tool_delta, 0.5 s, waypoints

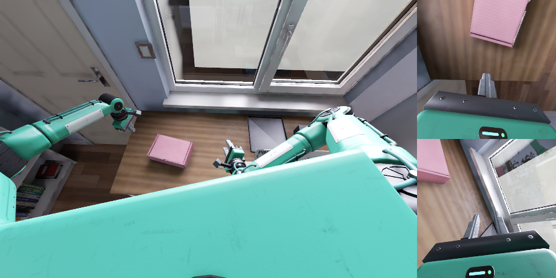R 88 620 317, -18 43 89, 24 -85 46, 34. L -423 685 451, -1 100 0, -20 0 -98, 0. Base. Head -12 60. Camera 889, 0 87 50, 100 0 0

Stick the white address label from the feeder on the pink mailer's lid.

R499500503500500500500 L500497502500500500501 B454430535
